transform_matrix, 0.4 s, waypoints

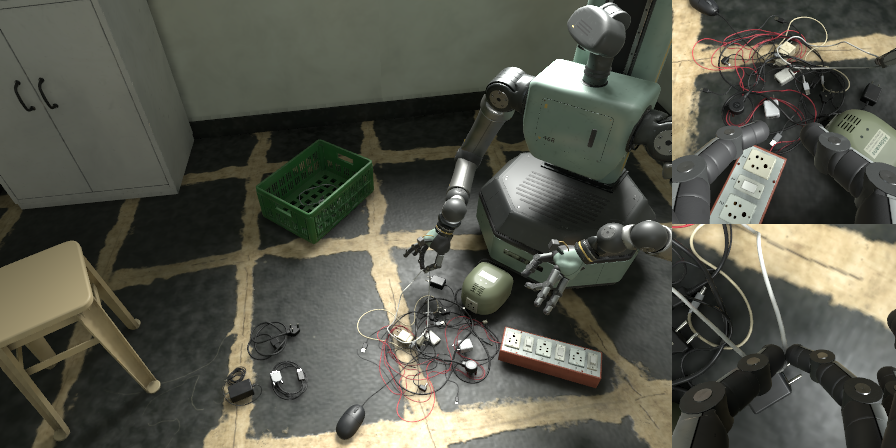R 477 -243 103, 42 -15 -90, -25 -97 4, 0, tips 0 -9 147, 23 77 145, 0 9 148, -23 77 145. L 486 102 307, 50 -58 -64, -77 -64 -1, 22, tips 0 21 145, 23 -103 129, 0 -18 146, -23 -103 129. Camera 1421 383 1405, -48 -54 -69, -68 73 -9
right matrix: 0.872 -0.252 0.419 0.477 -0.209 -0.967 -0.146 -0.243 0.442 0.040 -0.896 0.103; gripper: 0.000; thumb: 0.000 -0.009 0.147; index: 0.023 0.077 0.145; middle: 0.000 0.009 0.148; ring: -0.023 0.077 0.145
left matrix: 0.405 -0.767 0.498 0.486 -0.499 -0.642 -0.583 0.102 0.766 -0.012 -0.642 0.307; gripper: 0.022; thumb: 0.000 0.021 0.145; index: 0.023 -0.103 0.129; middle: 0.000 -0.018 0.146; ring: -0.023 -0.103 0.129

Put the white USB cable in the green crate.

right matrix: 0.882 -0.237 0.408 0.463 -0.197 -0.971 -0.136 -0.245 0.428 0.039 -0.903 0.105; thumb: 0.000 0.004 0.141; middle: 0.000 -0.009 0.140; ring: -0.023 0.078 0.145
left matrix: 0.405 -0.767 0.498 0.486 -0.499 -0.642 -0.582 0.102 0.766 -0.012 -0.643 0.307; gripper: 0.021; thumb: 0.000 0.021 0.144; middle: 0.000 -0.019 0.146
